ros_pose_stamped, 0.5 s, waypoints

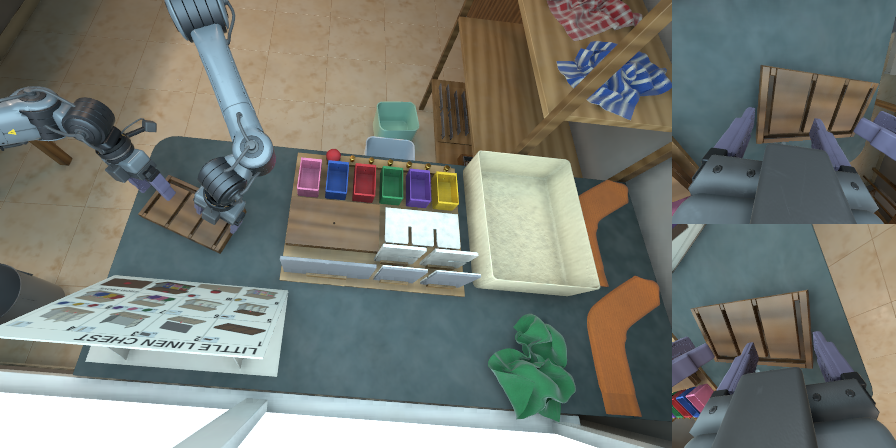R 177 -67 65, 31 -1 -95, -91 -30 -29, 80. L 349 -15 66, -25 -17 -95, -93 -24 29, 80. Base. Camera 731 -95 796, -20 33 -92, 76 65 7
right_pose: {position: {x: 0.1775, y: -0.0667, z: 0.0655}, orientation: {x: -0.795, y: 0.586, z: -0.128, w: 0.088}}
right_gripper: {position: 0.0800}
left_pose: {position: {x: 0.3488, y: -0.0149, z: 0.0658}, orientation: {x: 0.787, y: -0.598, z: -0.051, w: 0.146}}
left_gripper: {position: 0.0799}
base: {forward: 0.0000, left: 0.0000, turn_left: 0.000}

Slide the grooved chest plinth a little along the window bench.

right_pose: {position: {x: 0.1780, y: -0.0662, z: 0.0546}, orientation: {x: -0.796, y: 0.586, z: -0.128, w: 0.087}}
left_pose: {position: {x: 0.3469, y: -0.0157, z: 0.0545}, orientation: {x: 0.786, y: -0.598, z: -0.047, w: 0.149}}
left_gripper: {position: 0.0800}
